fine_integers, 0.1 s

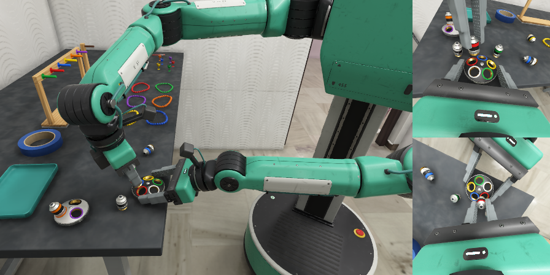R 625 -433 66, -27 9 -96, 40 92 -2, 21. L 590 -414 16, 32 -86 -40, -94 -35 1, 79. Camera 924 -87 471, -73 -39 -56, -50 87 4
62476,-43258,6610,-5905,-27968,-526,2061,58962,-41444,1608,18147,-12558,11794,7921

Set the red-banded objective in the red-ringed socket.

63184,-42073,6548,-6459,-27401,1380,1261,58913,-41447,1647,18145,-12567,11806,6969
